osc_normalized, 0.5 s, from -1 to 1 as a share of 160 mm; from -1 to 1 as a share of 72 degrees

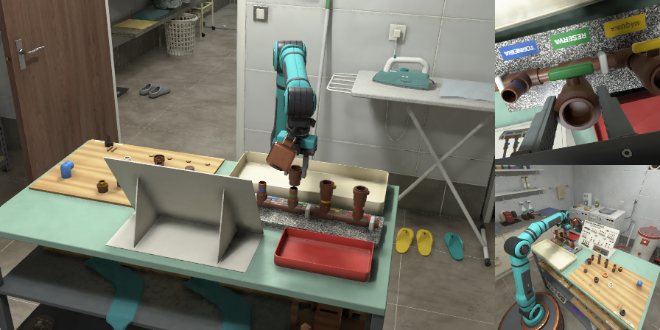R 534 489 1026, 0 0 -100, -48 88 0, 43. Base. Camera 1665 1472 1811, -61 -65 -46, -73 68 2

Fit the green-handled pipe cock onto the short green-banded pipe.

[0.000, -0.008, -0.065, 0.000, 0.000, 0.000, 0.40, 0.000, 0.000, 0.000]
